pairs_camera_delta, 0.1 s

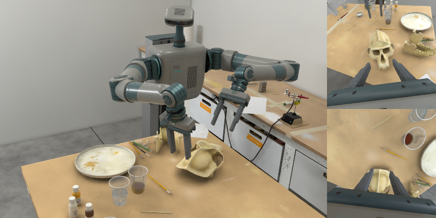R 65 167 1489, 11 83 55, -79 -26 55, 60. L 262 73 1726, -41 90 -15, -79 -27 55, 83. Camera 912, 2 -91 -41

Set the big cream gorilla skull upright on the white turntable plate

R: position x=+2 y=+33 z=+12 rotation rx=+0.1 ry=-1.4 rz=-0.6 | L: position x=-9 y=+30 z=+8 rotation rx=+0.1 ry=-1.4 rz=-0.6
